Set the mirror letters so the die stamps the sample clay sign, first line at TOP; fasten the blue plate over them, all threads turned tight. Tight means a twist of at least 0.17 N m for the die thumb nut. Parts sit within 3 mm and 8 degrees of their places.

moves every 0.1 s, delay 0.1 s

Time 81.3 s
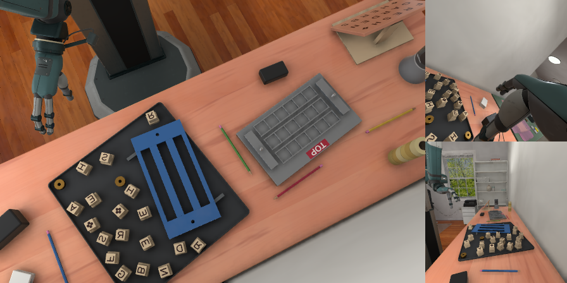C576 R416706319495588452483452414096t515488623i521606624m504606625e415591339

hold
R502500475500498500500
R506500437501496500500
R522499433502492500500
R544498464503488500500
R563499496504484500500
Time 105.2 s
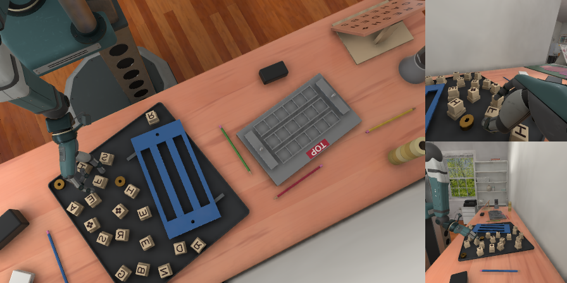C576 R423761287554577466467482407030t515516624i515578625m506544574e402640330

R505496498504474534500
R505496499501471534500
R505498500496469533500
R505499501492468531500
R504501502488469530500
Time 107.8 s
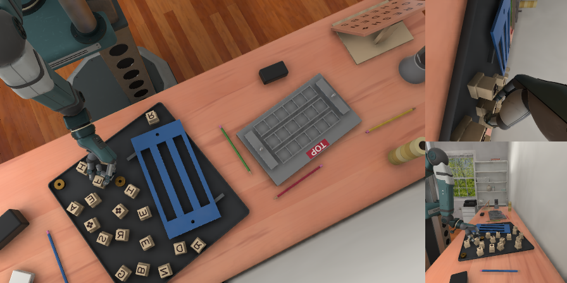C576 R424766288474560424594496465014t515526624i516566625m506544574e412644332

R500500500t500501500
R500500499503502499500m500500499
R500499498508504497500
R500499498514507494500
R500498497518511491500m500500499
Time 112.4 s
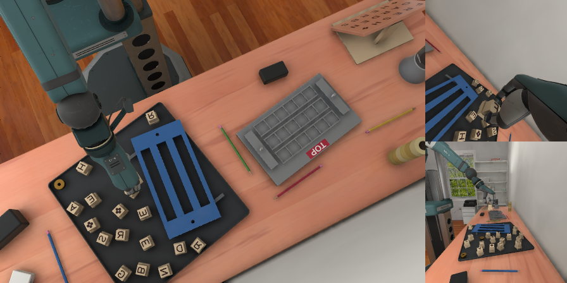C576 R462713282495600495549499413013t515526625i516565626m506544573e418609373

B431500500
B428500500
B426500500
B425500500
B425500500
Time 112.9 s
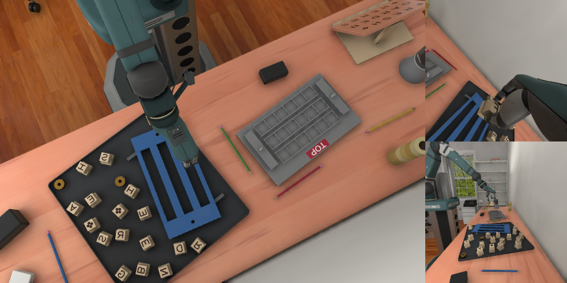C576 R494713298495600495549499413013t515526625i516565626m506544573e450609388

B426500499
B428500500
B431500500
B436500500
B442500499
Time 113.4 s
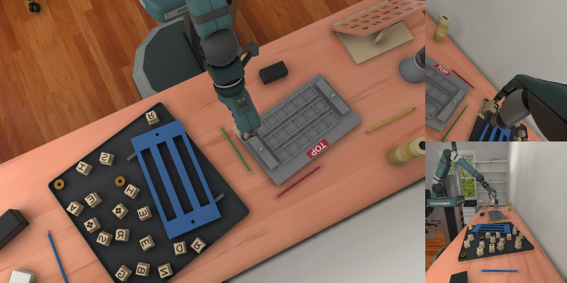C576 R527713314495600495549499413013t515526625i516565626m506544573e483609405

B448500499
B455500500
B463500500
B471500500
B480500500
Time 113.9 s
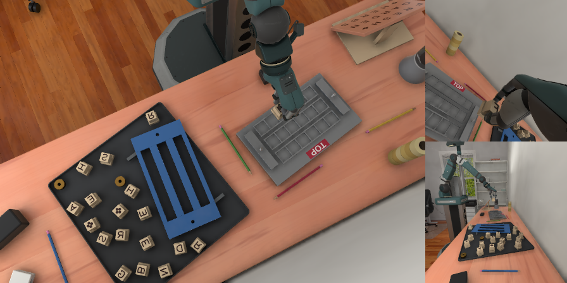C576 R550713325495600495549499413013t515526625i516565626m506544573e506609416

B489500500
hold
hold
hold
hold
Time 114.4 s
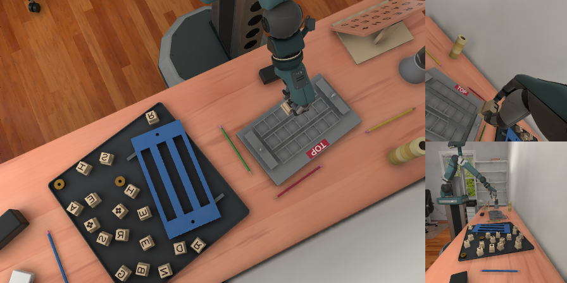C576 R554713328495600495548499413013t515526625i516565626m506544573e511609419

hold
hold
R501506496t501502499i500498499
R502514491499500500500t501503499i500497499m500500498
R504526482497499500500t501505499i500496499
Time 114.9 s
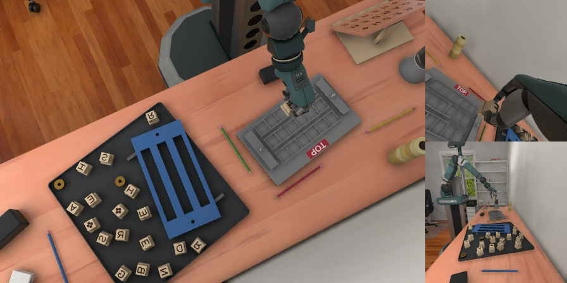C576 R555714327495600495548498413013t516526624i516565625m506544573e511609418

R505535476496499500500m500500498
R507544471495499500500m500500498
R507549469495499500500
R506549473495499500500
R505546478496499500500
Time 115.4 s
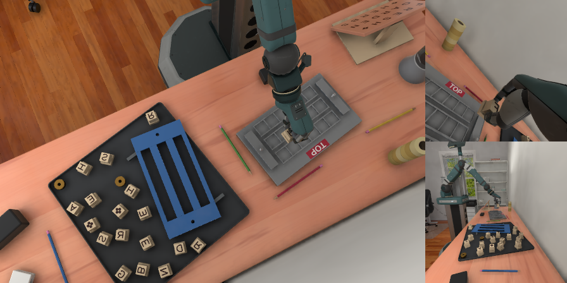C576 R558735313495599489550493414012t516527624i515565625m507544570e517621403

R503544487
R502542493
R500534498
R500524500
R500511500t499503499
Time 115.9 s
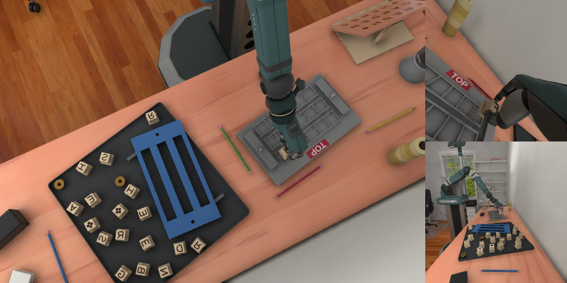C576 R559755308495599486551491414012t516527624i515565625m507544570e522637391

R500504500
R500500500499500500500
hold
hold
R500505501499499500500
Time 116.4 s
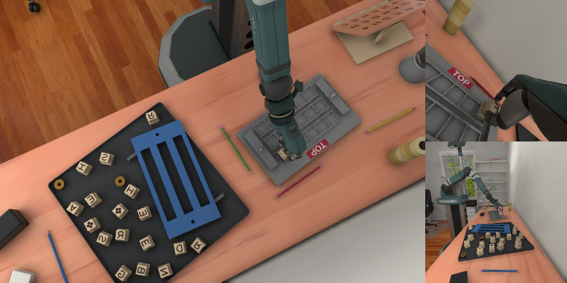C576 R559757308495599485551490415013t515527624i515565625m507544570e522639390

R501510502498498501500
R501511502
R500506500
R499502500
hold
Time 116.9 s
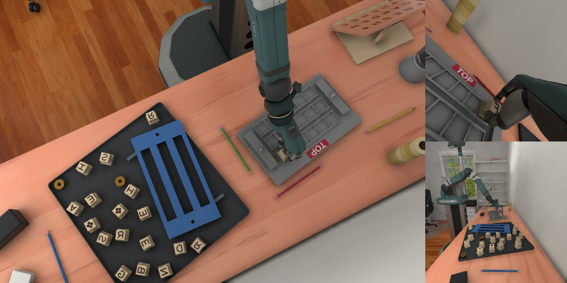C576 R560761308495598483553489416013t515527624i515565625m507544570e523641389

R499500501
R499501501
R500503499503500501500
R501504498505500502500
R502504498505500502500
R502502499
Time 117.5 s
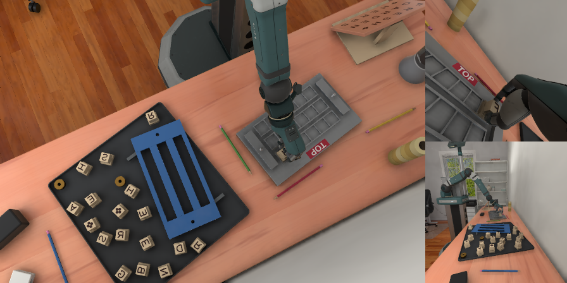C576 R559762308493599487553492415013t515527624i515565625m507544569e523642388

R501501500501500501500
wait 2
R500501500500500500500t500503500
Rt500501500i500499500
Rt500499500i500501500
Rt500497500i500504500
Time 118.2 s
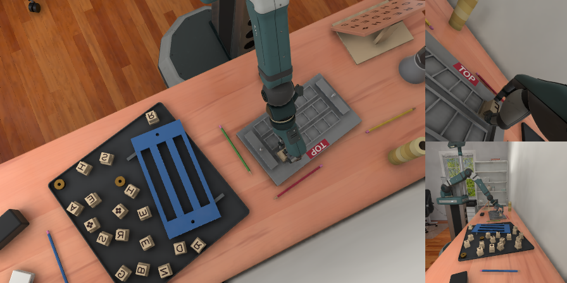C576 R560762308492599489553495415013t515527624i515565625m507544569e524643388

Rt500496500i500504500
hold
Rt500499500i500503500m500500502
Rm500499503
R500498500m500499503
R500493500t501500500m500500502
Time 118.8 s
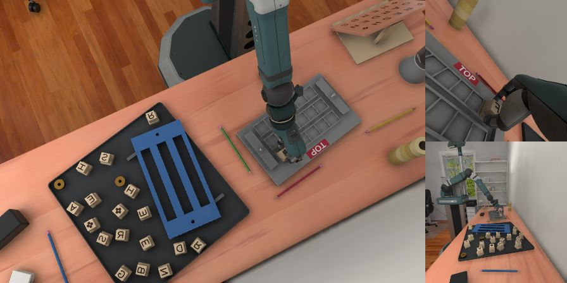C576 R560763308492599489553495415019t515523624i515570625m507544571e524643388

R500485500m500500502
R499475501
R496467502
R486463504499500502500
R475462507499500503500
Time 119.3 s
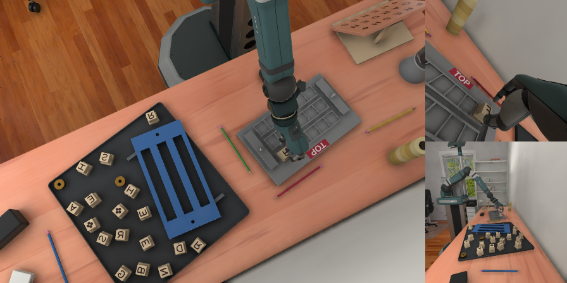C576 R559753308492599489553495415019t515523624i515571625m507543574e522637391

R465462511498500504500
R458461513498500504500
R454462514498501505500
R452463514498501505500
R451464514498501506500
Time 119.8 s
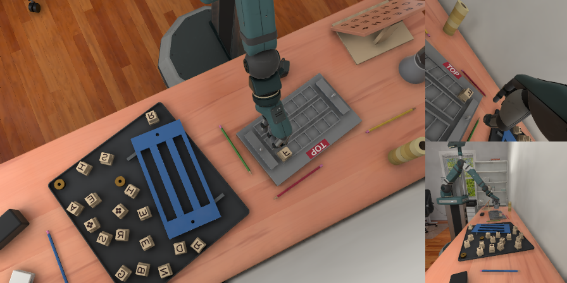C576 R542734313486598486553495415019t515523624i515571625m507543574e512620402

R452465514499501506500
R455468513499502505500
R461473510499502505500
R470480507
R479486505500501503500
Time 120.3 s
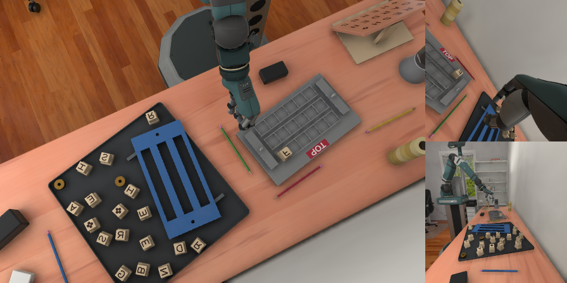C576 R520717320477596483551497414019t515523624i515571625m507543574e502608417

R489493502
hold
hold
R499500500
B501500500
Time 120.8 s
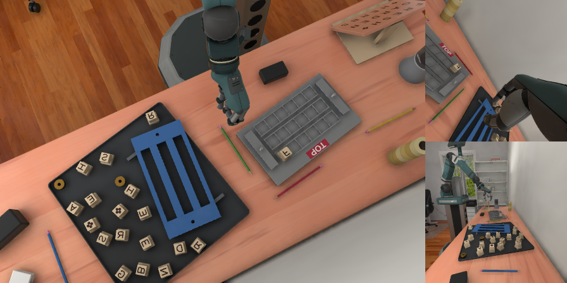C576 R514714321475595483551498414019t515523624i515571625m507543574e500606420

B510500500
B525500500
B540500501
B547500501
B544500501
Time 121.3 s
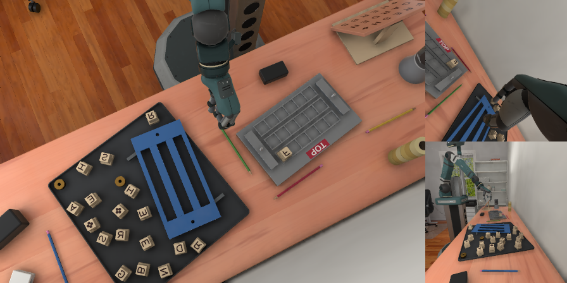C576 R506713317474595483550498414019t515523624i515571625m507543574e492606416

B532500501
hold
hold
hold
hold
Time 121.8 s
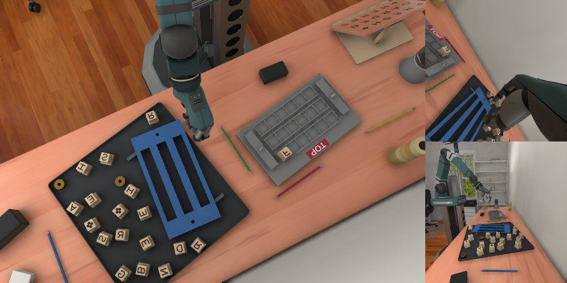C576 R495714311475595483551498414019t515523624i515571625m507543574e480606410

hold
hold
hold
hold
R499501501t500498500i500501500
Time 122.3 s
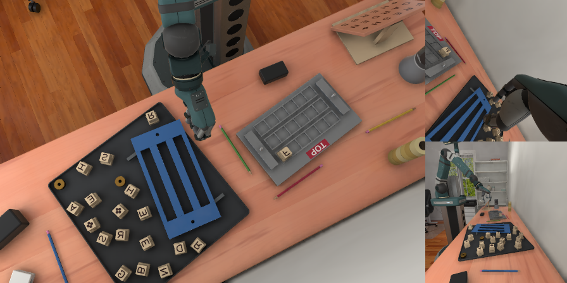C576 R495713312474595483551498414019t515523624i515571625m507543574e480606410

R495505504499500501500t500493500i500507500
R490511508
R481520515498500503500
R474529520497500504500
R467537525496500505500
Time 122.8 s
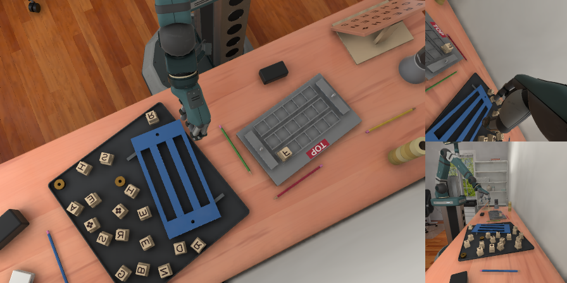C576 R491718315473594481551498414028t515517624i515577625m507543574e479606410

R462541528495501506500
R460543529495501507500
R461543529496502507500
R464542527497502506500
R467540524497503506500
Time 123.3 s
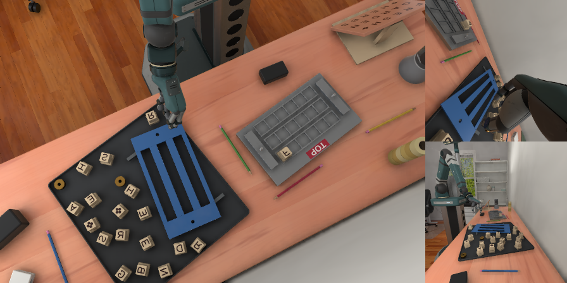C576 R473738328463589474550496413029t515516624i515578625m507543574e475611402

R474539519498502505500
R480537514498502504500
R489531507
R495523503
R499512501
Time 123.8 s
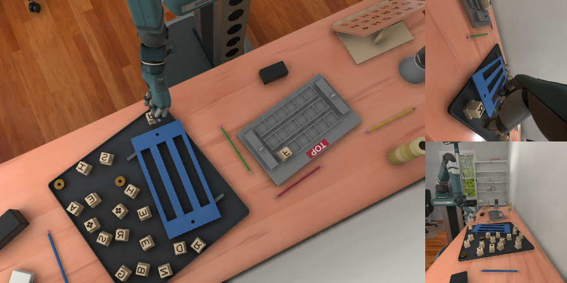C576 R461757336456585472547496412029t515516624i515578625m507543574e469624386

R499504500
hold
R500500500
Rt500505500i500495500
R500504500501501499500
R499509500502502498500t500505500i500495500
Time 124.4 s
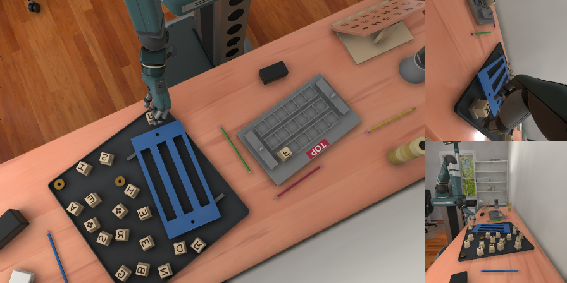C576 R461760337456585472547496412028t515517624i515577626m507543574e468627383

R499512500502503497500t500504500i500495500
R499511500502503497500t500504500i500495500
R500507500501502498500i500495500
Rt500504500i500495500
Rt500504500i500495500
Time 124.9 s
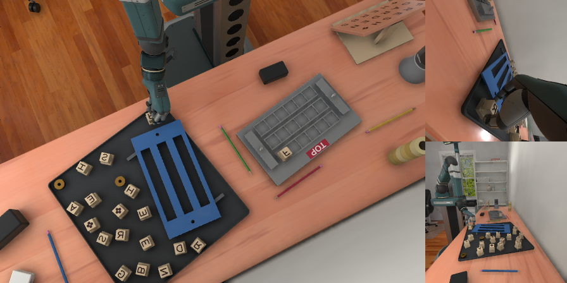C576 R461765337458588477543497410017t516524624i515569626m507543574e468630381

R500500500t500504500i500494500
Rt499504500i500494500
Rt499500500i500498499
R499500500501503497500i500499499m500500499
R499500499502506494500t500500499
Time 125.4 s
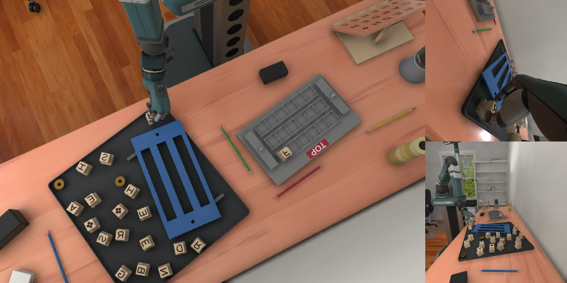C576 R461765337458588477543497410012t515526625i515564626m507543574e468630381

R499500499504510491500
R498500498505514487500t501502500m500500499
R497500498504519483500
R497500498504523481500t501501500
R497500499503522482500
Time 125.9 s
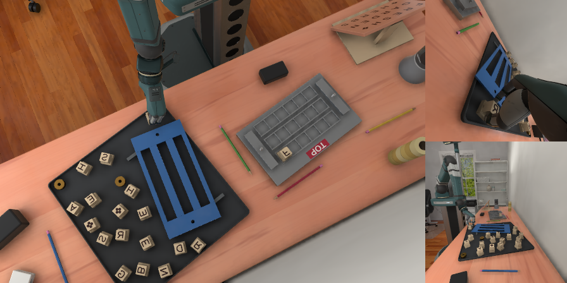C576 R460766336472595490523496403013t515525624i515564625m507543573e467628382

R497499499501519485500
R497499500500514490500t501502500
R498500500500510493500
hold
R500499500
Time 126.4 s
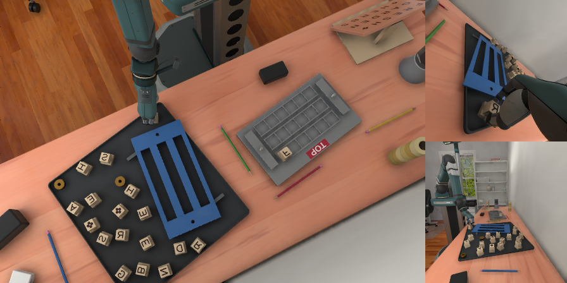C576 R460766336494600497493497400014t515525625i515564625m507543573e465627383

R500492500
R500484500
R500473501
R501464499
R509460495500497500500
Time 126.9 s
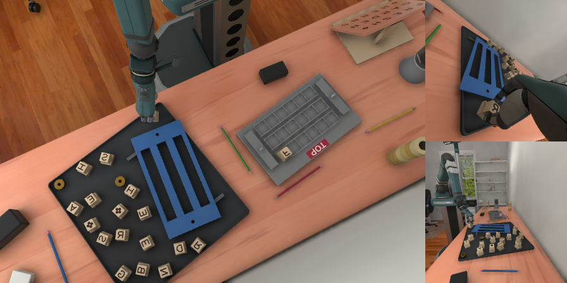C576 R460760336494600497491497400013t516526625i515564625m507543573e465622388

R518460490500494500500
R528460484501491501500
R536459480501489501500
R542460477501488501500
R546461475501487501500
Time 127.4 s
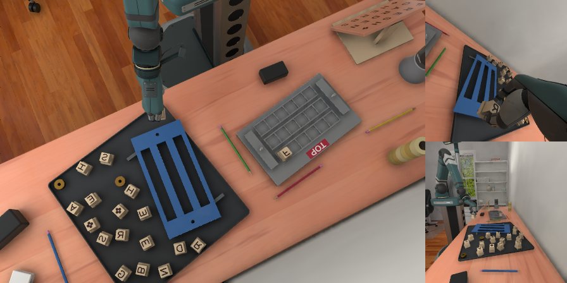C576 R470739330493600497503497400013t516526625i515565625m507543573e472610403

R548462474501487501500
R548463475500488501500
R544466477500489501500
R539470480500491501500
R530478485500493501500
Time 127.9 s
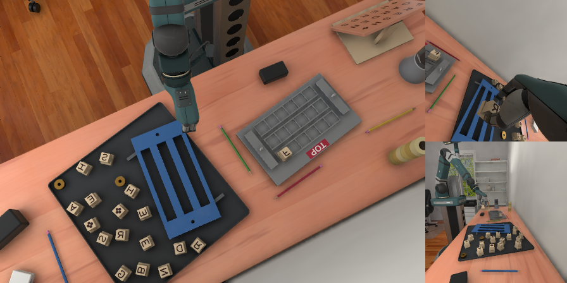C576 R492720318491600497524499403013t516526625i515565625m507543573e479606410

R521485490500495500500
R511492495
hold
hold
hold
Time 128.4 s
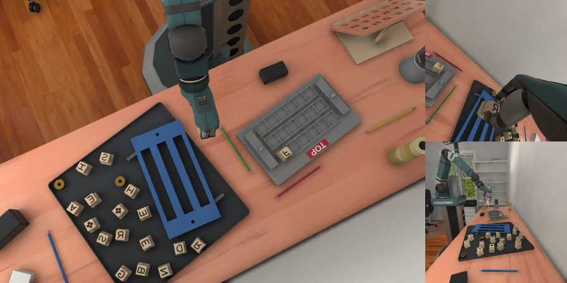C576 R502713313490599496531500405013t516526625i515565625m507543573e481606410

B499500500
B491500500
B476500500
B460500500
R503499502 B449500500
B445500500
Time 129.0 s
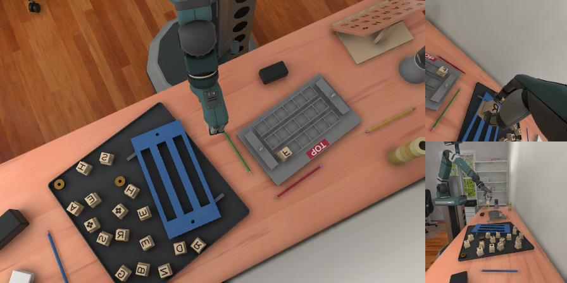C576 R509713317491600496531499405013t516526625i515565625m507543573e489606414

B447500500
R499500500500500500500 B456500500
B470500500
hold
hold
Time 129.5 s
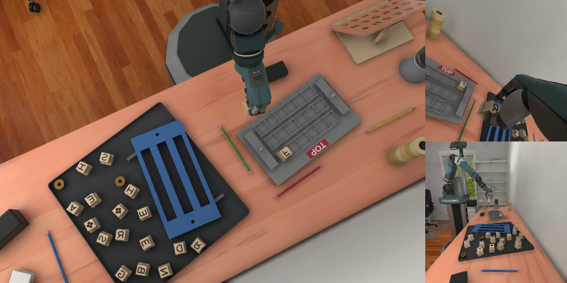C576 R531713328490599496531499405013t516526625i515565625m507543573e510606424

hold
hold
hold
hold
hold
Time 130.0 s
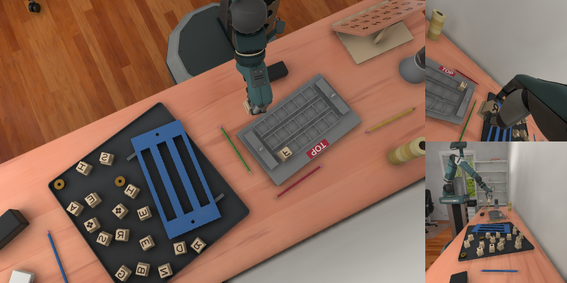C576 R531713328491599496531499405013t516526625i515565625m507543573e511606424

hold
R501500500
R506504498500499500500t499503499i500498500m500500499
R513510495499497500500m500500498
R524518491498495500500t500505499i501496499
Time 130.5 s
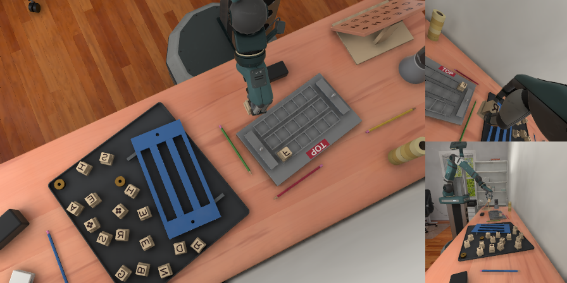C576 R532714328491599496531499405013t515526625i515565625m507543572e511607424

R533525487497493500500m500500498
R542531484496492500500
R547535483496491500500
R548538483496491500500
R545539484496492499500
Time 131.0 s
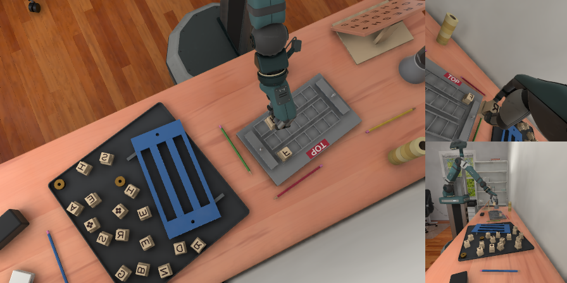C576 R549727320491599491543495410012t515527624i516564625m507544570e519616412

R539539487496494499500
R531539490497495499500
R520540494
R510540497
R504533500499499500500
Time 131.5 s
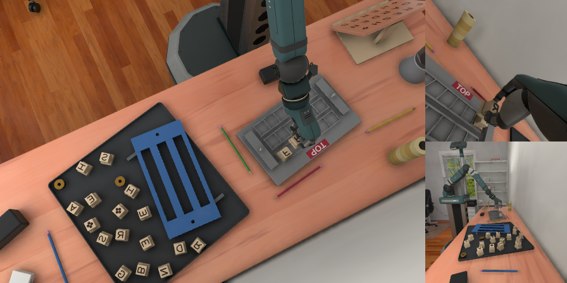C576 R566747314493599485552491415012t515527624i516564625m507544570e529631399

R502524501
R501512501
hold
hold
hold
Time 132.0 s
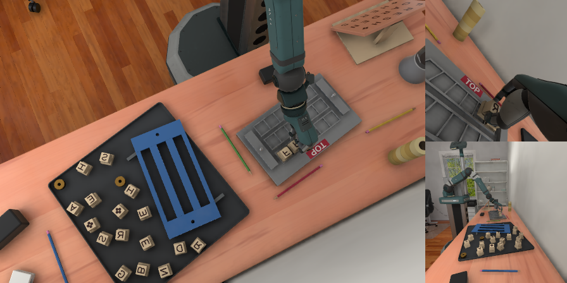C576 R567758314493599485553490415012t515527624i516564625m507544570e532639395

hold
R499503501499502498500
R499505501498503496500
R499506501
R499505500
hold
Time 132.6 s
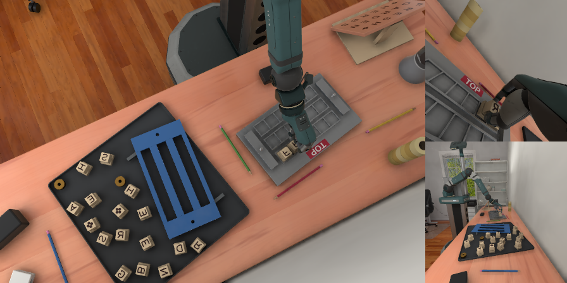C576 R567759314496598483550487414012t515527624i516564625m507544570e532639394

R499501500
R498500501
R498500501500500500500
R500502499502500501500
R501504497505500502500
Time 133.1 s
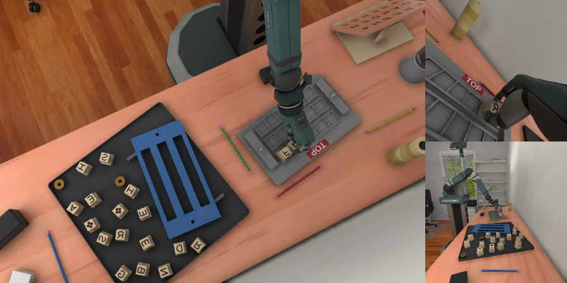C576 R566760314496598483550487414012t515527624i516564625m507544570e532640394

R503504498505499502500t502504499i500496499m500500499
R503503500503499502500
hold
R501501501501500500500
hold
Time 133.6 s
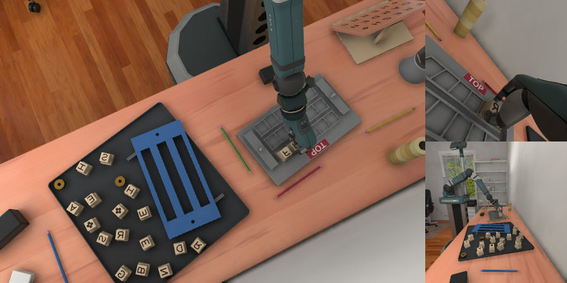C576 R567762314493599489551494414012t516527624i515565625m507544569e532642393

hold
Rt500502500i500497500
Rt500501500i500499500
Rt500499500i500501500
Rt500497500i500503500
Rt500496500i500504500
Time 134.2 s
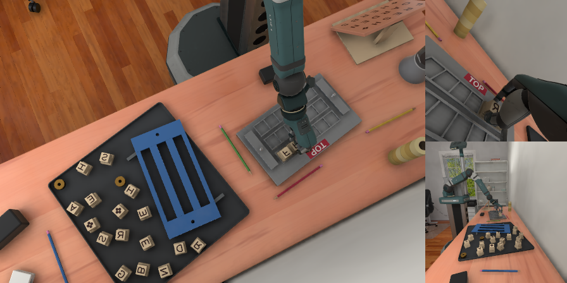C576 R567762314493599489551494414013t516527624i515566626m507544569e532642393

hold
Ri500503500m500500502
hold
Rm500499503
Rm499500502
R500498500m499500502
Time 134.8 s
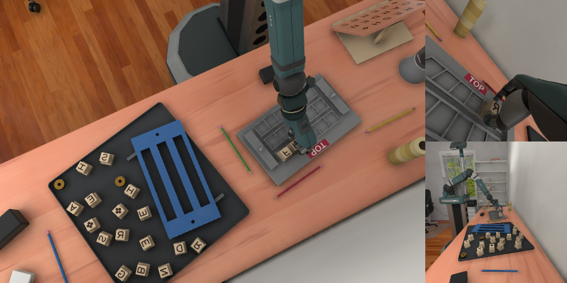C576 R567762314493599489551494414019t515523624i515571626m507543571e532642393

R500493500m500501502
R500485500
R499474500
R498466498
R491460492500500501500
